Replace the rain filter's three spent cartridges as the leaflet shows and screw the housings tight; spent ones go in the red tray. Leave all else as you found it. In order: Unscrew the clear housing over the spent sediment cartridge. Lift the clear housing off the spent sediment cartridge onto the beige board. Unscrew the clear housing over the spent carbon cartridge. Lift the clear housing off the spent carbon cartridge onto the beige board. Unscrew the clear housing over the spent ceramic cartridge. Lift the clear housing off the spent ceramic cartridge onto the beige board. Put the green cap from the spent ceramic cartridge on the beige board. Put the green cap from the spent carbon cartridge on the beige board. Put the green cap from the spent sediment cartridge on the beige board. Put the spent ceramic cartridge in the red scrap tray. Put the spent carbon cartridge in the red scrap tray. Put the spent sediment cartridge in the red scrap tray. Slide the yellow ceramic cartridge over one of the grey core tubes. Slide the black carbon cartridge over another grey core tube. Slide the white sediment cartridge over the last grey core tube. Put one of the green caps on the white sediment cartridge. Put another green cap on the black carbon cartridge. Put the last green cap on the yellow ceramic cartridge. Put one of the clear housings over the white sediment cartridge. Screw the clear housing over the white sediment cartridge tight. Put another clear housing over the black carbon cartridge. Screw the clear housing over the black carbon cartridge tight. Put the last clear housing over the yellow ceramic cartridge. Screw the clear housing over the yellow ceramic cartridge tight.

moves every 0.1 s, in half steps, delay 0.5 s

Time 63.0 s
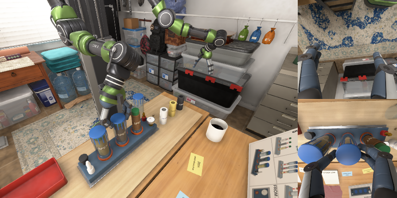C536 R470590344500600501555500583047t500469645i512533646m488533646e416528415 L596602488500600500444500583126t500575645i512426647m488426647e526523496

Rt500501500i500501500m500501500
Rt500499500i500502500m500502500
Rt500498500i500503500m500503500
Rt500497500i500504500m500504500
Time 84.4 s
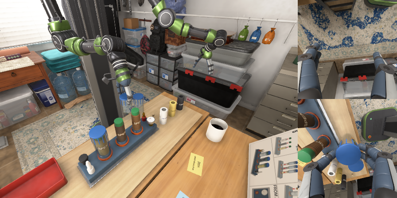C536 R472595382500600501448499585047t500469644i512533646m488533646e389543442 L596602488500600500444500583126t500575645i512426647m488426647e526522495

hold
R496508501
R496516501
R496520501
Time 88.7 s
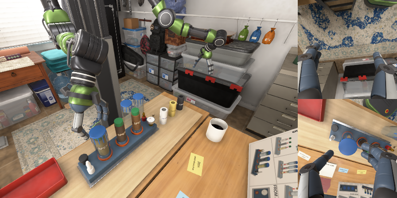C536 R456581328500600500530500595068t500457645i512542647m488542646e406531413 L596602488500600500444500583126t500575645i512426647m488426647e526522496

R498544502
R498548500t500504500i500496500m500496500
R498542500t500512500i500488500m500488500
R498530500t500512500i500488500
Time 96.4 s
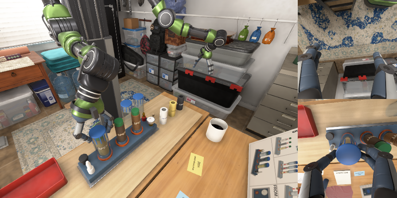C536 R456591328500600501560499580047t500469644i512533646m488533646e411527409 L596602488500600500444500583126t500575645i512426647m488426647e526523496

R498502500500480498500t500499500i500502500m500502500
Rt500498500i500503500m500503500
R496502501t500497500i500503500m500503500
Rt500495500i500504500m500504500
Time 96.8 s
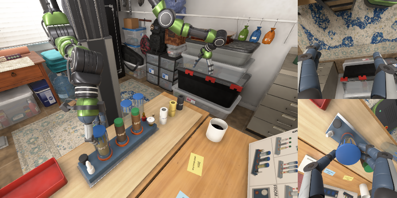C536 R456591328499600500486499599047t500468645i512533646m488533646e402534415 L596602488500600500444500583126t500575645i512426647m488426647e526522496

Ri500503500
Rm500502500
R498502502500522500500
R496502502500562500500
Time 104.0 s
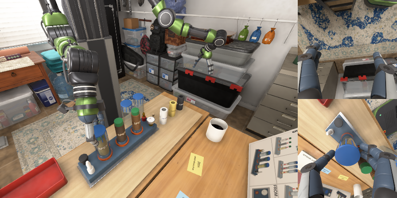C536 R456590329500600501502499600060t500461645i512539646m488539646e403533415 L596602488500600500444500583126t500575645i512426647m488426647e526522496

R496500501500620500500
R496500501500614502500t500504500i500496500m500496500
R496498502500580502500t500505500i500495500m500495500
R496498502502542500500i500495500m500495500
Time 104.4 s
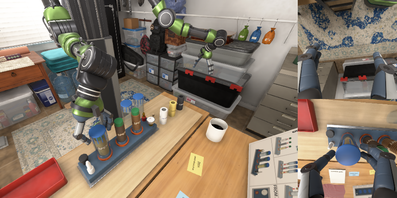C536 R456590329501600500564500577060t500461645i512539646m488539646e410528410 L596602488500600500444500583126t500575645i512426647m488426647e526522496

R496500502502514500500t500504500i500495500m500495500
R496500501500498500500i500498500m500498500
R496500501500460500500t500516497i500487498m500487498
R498502500500418498500t500529490i500477494m500476494
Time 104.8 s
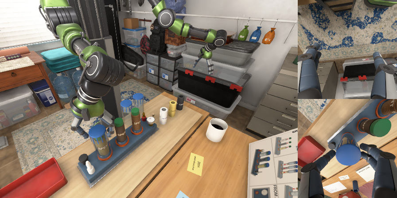C536 R456590329500600499599500514057t500463645i512537646m488537646e419517398 L596602488500600500444500583126t500575645i512426647m488426647e526523496

R498502500500388500500t500534485i500471491m500471491
R498500500498378500500t500530489i500475493m500475493
R498500500498376500500t500526491i500478494m500478494
R498500500498374500500t500523493i500479495m500479495
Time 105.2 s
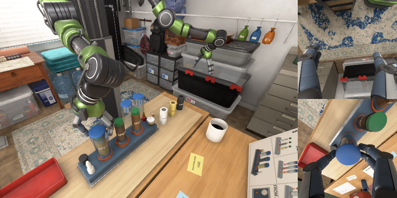C536 R456590329500600500600500506051t500467645i512534647m488535647e420513395 L596602488500600500444500583126t500575645i512426647m488426647e526523496

R498500502498374500500t500522493i500481495m500481495
R498500502498376500500t500521494
R498500502498376498500t500521494i500483496m500483496
R498500502498384498500t500516496i500487497m500487497
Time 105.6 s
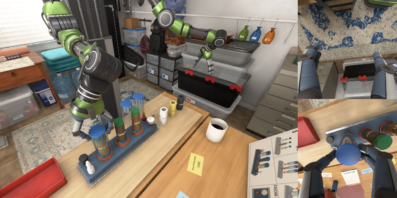C536 R456590329500600500574499567047t500469644i512533646m488533646e414523405 L596602488500600500444500583126t500575645i512426647m488426647e526523496

R498500500498420498500t500506499i500496499m500496499
Rt500499500i500501500m500501500
R496500501500492498500t500498500i500502500m500502500
R496500501500508498500t500497500i500503500m500503500
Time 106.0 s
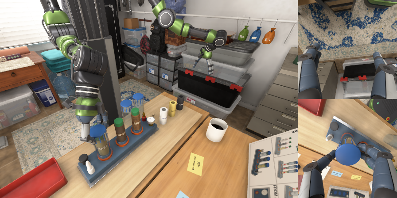C536 R456590328499600501505499600047t500468644i512532646m488532646e405532414 L596602488500600500444500583126t500575645i512426647m488426647e526523496

R496500501502544498500t500497500i500504500m500504500
R496502502502584500500t500497500
R498502500500610500500
R498500500498618500500
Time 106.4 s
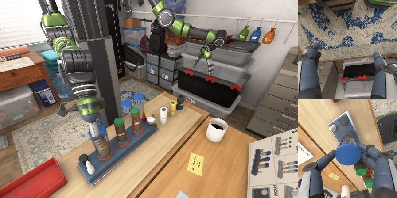C536 R456590329500600500462500592052t500466645i512534646m488534646e400535416 L596602488500600500444500583126t500575645i512426647m488426647e526522496

R498500500498620500500t500499500
R496500499500622500500t500499500
R498500498500622500500t500498501
R496500501500620500500
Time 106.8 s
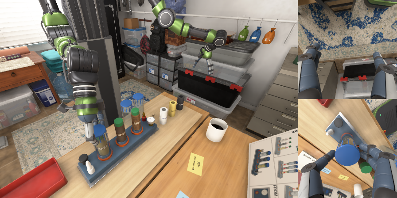C536 R456590329500600501494499600058t500463644i512537646m488537646e401534416 L596602488500600500444500583126t500575645i512426647m488426647e526522496

R496500502500620502500
R496500502500614502500t500505500i500496500m500496500
R496498501500580502500t500505500i500495500m500495500
R496500501500540500500t500505500
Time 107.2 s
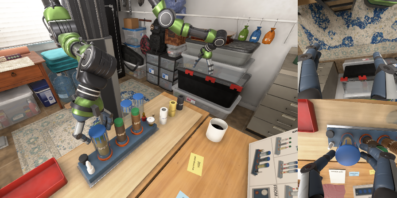C536 R456590329501600500572499570059t500461645i512538646m488538646e412526407 L596602488500600500444500583126t500575645i512426647m488426647e526522496

R496500501500514500500t500505500i500495500m500495500
R496500501500498500500i500497500m500497500
R496500501500460500500t500515496i500488498m500488498
R498502498500416498500t500528490i500477494m500477494
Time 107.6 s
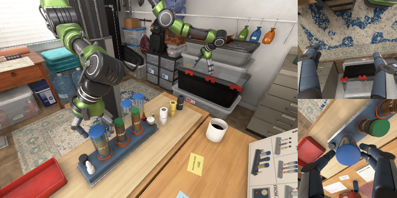C536 R456590329500600500599500514057t500462645i512536646m488536646e419517398 L596602488500600500444500583126t500575645i512426647m488426647e526523496

R496502499500388500500t500533487i500473492m500473492
R498500500500378500500t500529489i500476493m500476493
R498500500498376500500t500528490i500475493m500475493
R498500500498376500500t500526491i500476494m500476494
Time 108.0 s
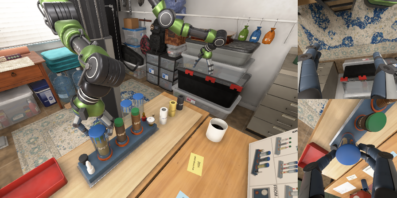C536 R456590329500600500600500506051t500467645i512534647m488535646e420513395 L596602488500600500444500583126t500575645i512426647m488426647e526523496

R498500502498376500500t500525492i500477495m500478495
R498500502498376500500t500524493i500478495
R498500502498376498500t500524493i500479495m500479495
R498502502498384498500t500518495i500485497m500485497
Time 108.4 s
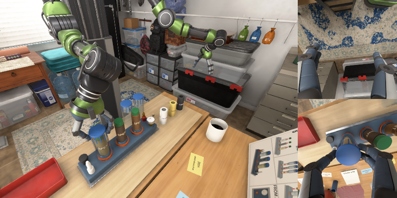C536 R456590329500600501574499567047t500469644i512533646m488533646e414524405 L596602488500600500444500583126t500575645i512426647m488426647e526523496

R498502500498422498500t500507498i500495499m500495499
Rt500500499i500501500m500501500
Rt500499500i500502500m500502500
Rt500498500i500503500m500503500
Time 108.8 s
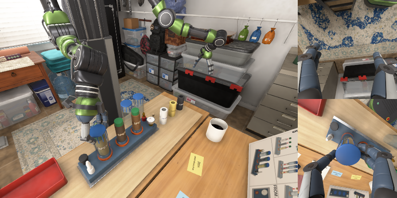C536 R456590329499600501505500600047t500468645i512532646m488532646e405532414 L596602488500600500444500583126t500575645i512426647m488426647e526522496

Rt500497500i500504500m500504500
Rt500495500i500505500m500505500
Rt500496501i500503500m500503500
R496500502500506500500
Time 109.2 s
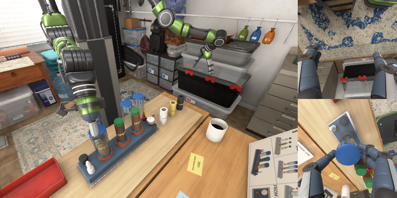C536 R456590329500600499462501592051t500466644i512534646m488534646e400535416 L596602488500600500444500583126t500575645i512426647m488426647e526522496

R496500502502542500500
R496502502502582500500
R498502500500610500500
R498500498498618500500
R498500498498622500500
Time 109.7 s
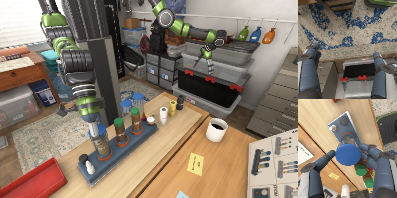C536 R456590328500600499462501593060t500462645i512538646m488538646e400535416 L596602488500600500444500583126t500575645i512426647m488426647e526522496

R496500499498622500500
R496500501500622500500
R496500501500620500500
R496500501500620500500
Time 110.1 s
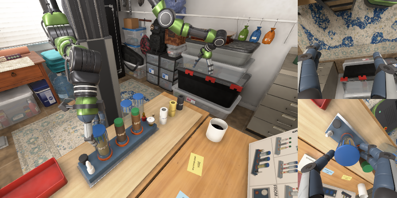C536 R456590329500600501502499600061t500461645i512538646m488539646e403533415 L596602488500600500444500583126t500575645i512426647m488426647e526522496

R496500502500614500500t500504500i500496500m500496500
R496498502500580502500t500505500i500495500m500495500
R496496501500542502500t500505500
R496498501502516500500t500505500i500495500m500495500
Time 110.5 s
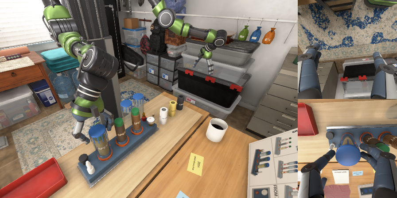C536 R456590329501600500577499563061t500461645i512538646m488539646e414523405 L596602488500600500444500583126t500575645i512426647m488426647e526523496

R496500501500498500500t500504499i500497500m500497500
R496500501500458498500t500515496i500488498m500488498
R498502500500416498500t500528490i500477494m500477494
R498500500500388500500t500533487i500472492m500473493
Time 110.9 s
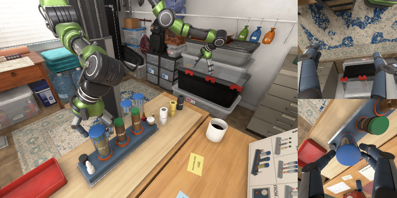C536 R455590329500600499600500510056t500463646i512536646m488536646e419515397 L596602488500600500444500583126t500575645i512426647m488426647e526523496

R498500500500378500500t500529489i500475493m500475494
R498500500498376500500t500528490i500475493
R498500500498376500500t500527491i500477494m500477494
R498500502498376500500t500525492i500478494m500478495
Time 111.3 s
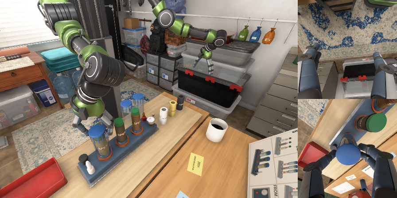C536 R456590329500600500598500518049t500468645i512534647m488534646e418518399 L596602488500600500444500583126t500575645i512426647m488426647e526523496

R498500502498376500500t500524493i500479495m500479495
R498500502498376498500t500523493i500480495m500480495
R498500502498382498500t500518495i500485497m500485497
R498500502498420498500t500506499i500495499m500495499
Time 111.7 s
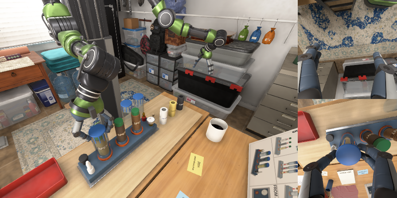C536 R456590329501600501567499574047t500469644i512533646m488533646e412526408 L596602488500600500444500583126t500575645i512426647m488426647e526523496

Rt500499500i500501500m500501500
R498500500500492498500t500499500i500503500m500503500
R498500500500508498500t500498500i500504500m500504500
R496500501502544498500t500497500i500504500m500504500
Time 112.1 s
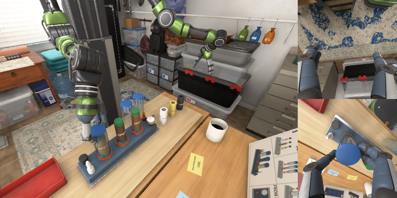C536 R456590328499600501496499600047t500468645i512532646m488533646e403533415 L596602488500600500444500583126t500575645i512426647m488426647e526523496

R496502502502584500500t500495500i500504500m500504500
R496502501500610500500t500495500m500502500
R498500498498618500500t500497500
R498500498498620500500
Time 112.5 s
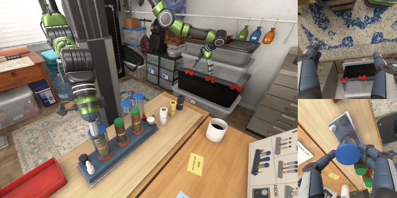C536 R456589329500600500462500593052t500465645i512534647m488535646e400535416 L596602488500600500444500583126t500575645i512426647m488426647e526522496

R498500500498622500500
R496500501500622500500
R496500501500620500500
R496500501500620500500
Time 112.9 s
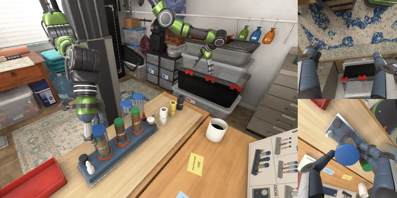C536 R456590329500600501503499600060t500461645i512538646m488538646e403533415 L596602488500600500444500583126t500575645i512426647m488426647e526522496

R496500502500614502500t500504500i500496500m500496500
R494498501500580502500t500505500i500495500m500495500
R496498501500540500500i500495500
R496500502502514500500t500505500i500495500m500495500
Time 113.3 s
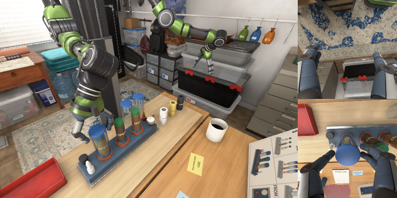C536 R456590329501600500571500570061t500460645i512538646m488538646e412526407 L596602488500600500444500583126t500575645i512426647m488426647e526522496

R496500501502498500500t500501501i500499500m500500501
R496502501500460500500t500508499i500493499m500494499
R498502498500416498500t500521494i500483496m500483496
R498502500500388500500t500533487i500472492m500472492
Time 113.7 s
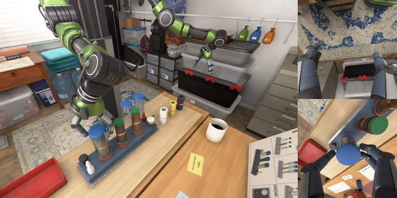C536 R455589329500600499600500506055t500464645i512536647m488536646e420514396 L596602488500600500444500583126t500575645i512426647m488426647e526523496

R498500500500378500500m500474493
R498500500498376500500t500530489m500474493
R498500500498374500500t500528490i500475493m500476494
R498500502498374500500t500526492i500477494m500477495
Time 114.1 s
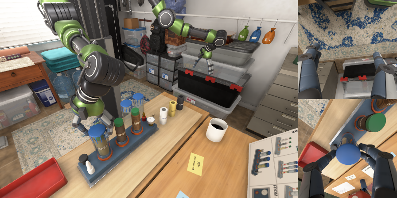C536 R456589329500600500598500517050t500467645i512534647m488534646e418517399 L596602488500600500444500583126t500575645i512426647m488426647e526523496

R498500502498376498500t500525492m500479495
R498502502498376498500t500524493i500479495
R498502502498384498500t500518495i500485497m500485497
R498502502498420498500t500506499i500495499m500495499
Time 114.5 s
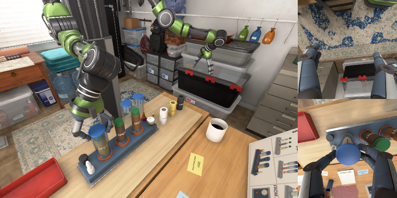C536 R456589328500600501567499574047t500469644i512533646m488533646e412526407 L596602488500600500444500583126t500575645i512426647m488426647e526523496

R496502501t500499500i500501500m500501500
Rt500499500i500502500m500502500
R496502501t500498500i500503500m500503500
Rt500497500i500504500m500504500
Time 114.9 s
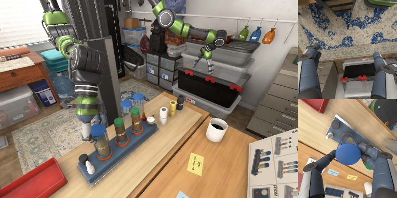C536 R456589328499600501495499600047t500468644i512532646m488532646e403533415 L596602488500600500444500583126t500575645i512426647m488426647e526523496

Rt500495500i500504500m500505500
Rm500503500
R498500500500508500500
R498502500500544500500t500499500
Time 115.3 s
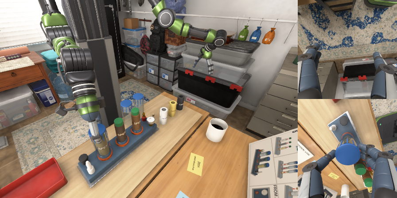C536 R456589329500600500461500592052t500466645i512534646m488534646e400535416 L596602488500600500444500583126t500575645i512426647m488426647e526522496

R496502501500582500500t500500501
R498502500500610500500t500500501
R498500500500620500500
R498500500498622500500
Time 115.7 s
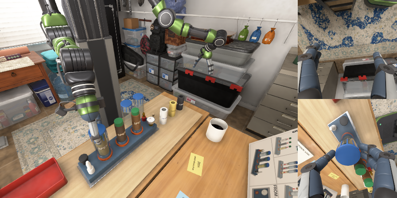C536 R456589329500600500462500592060t500461645i512538646m488538646e400535416 L596602488500600500444500583126t500575645i512426647m488426647e526522496

R496500499498622500500
R496500499498620500500
R496498501500620500500
R496500502500622500500
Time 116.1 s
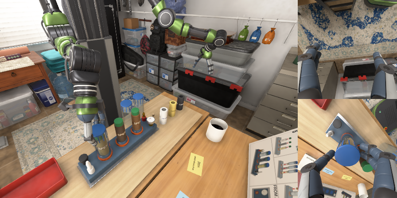C536 R456590329500600501502499600061t500461645i512538646m488538646e403533415 L596602488500600500444500583126t500575645i512426647m488426647e526522496

R496500502500616500500t500504500i500496500m500496500
R496498501500580502500t500505500i500495500m500495500
R496498501500540502500t500505500
R496498501502514500500t500505500i500495500m500495500
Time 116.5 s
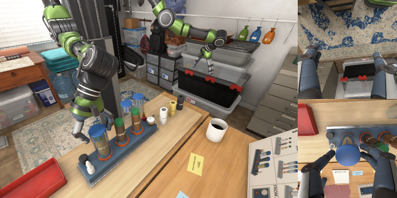C536 R456590329501600500577500563061t500461646i512538646m488538646e414523405 L596602488500600500444500583126t500575645i512426647m488426647e526523496

R496500501502498500500t500504499i500498500m500498500
R496500501500460498500t500515496i500488498m500488498
R498502500500418498500t500527490i500478494m500477494
R498500500500388500500t500532487i500473492m500473492
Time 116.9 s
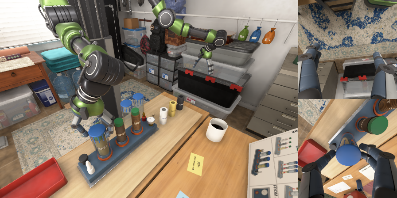C536 R455589329500600499600500509056t500463646i512536646m488536646e419515397 L596602488500600500444500583126t500575645i512426647m488426647e526523496

R498500500498378500500t500529489i500475493m500475493
R498500500498376500500t500528490
R498500500498374500500t500526491i500476494m500476494
R498500502498374500500t500525492i500477495m500477495
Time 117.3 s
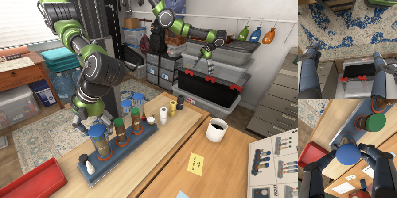C536 R456589329500600500599500510050t500468645i512534647m488534646e420514396 L596602488500600500444500583126t500575645i512426647m488426647e526523496

R498500502498374500500i500478495m500478495
R498500502498376498500t500524493i500479495m500479495
R498500502498384498500t500519495i500485497m500485497
R498500500498422498500t500507499i500495499m500495499
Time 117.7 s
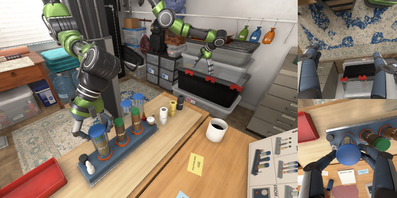C536 R456589328500600501568499574047t500469644i512533646m488533646e412526408 L596602488500600500444500583126t500575645i512426647m488426647e526523496

Rt500499500i500501500m500501500
Rt500498500i500502500m500502500
R496500501500508498500t500497500i500503500m500503500
R496500501500544498500t500497500i500504500m500504500
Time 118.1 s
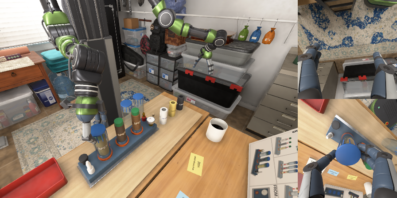C536 R456589328499600501486499599047t500468645i512532646m488532646e401534416 L596602488500600500444500583126t500575645i512426647m488426647e526523496

R496502502502584498500t500495500i500504500m500504500
R498502502500610500500
R498500500500618500500m500501500
R498500498498620500500
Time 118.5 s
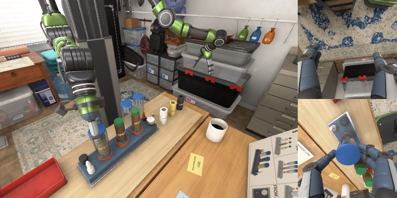C536 R456589328500600500463500593052t500465645i512534646m488535646e400535416 L596602488500600500444500583126t500575645i512426647m488426647e526522496

R496500499498620500500
R496500501500620500500
R496500501500620500500
R496500501500622500500
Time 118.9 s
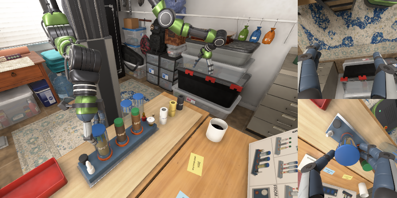C536 R456589329500600501513499599060t500461645i512538646m488538646e405532414 L596602488500600500444500583126t500575645i512426647m488426647e526522496

R496500501500614502500t500504500i500496500m500496500
R496498501502580502500t500505500i500495500m500495500
R496498502502540500500i500495500
R496500502500514500500t500505500i500495500m500495500
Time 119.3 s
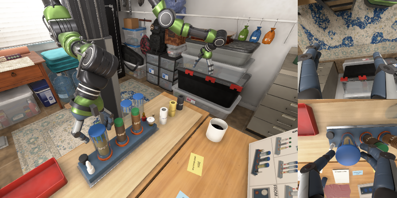C536 R456589329501600500578499563061t500460645i512538646m488538646e414523405 L596602488500600500444500583126t500575645i512426647m488426647e526522496

R496500502500498500500t500500501i500499500m500499500
R496502501500460500500t500508499i500493499m500493499
R498502498500416498500t500522494i500482496m500482496
R496502501500388500500t500534486i500472492m500472492
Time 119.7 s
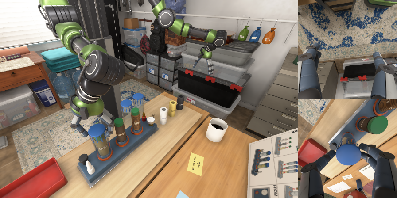C536 R455589329500600500600500509056t500463645i512536646m488536646e420514396 L596602488500600500444500583126t500575645i512426647m488426647e526523496

R496500501500378500500t500532487
R498500500498376500500t500530489m500474493
R498500500498374500500t500527491i500476494m500476494
R498500502498374500500t500525492i500477494m500477494
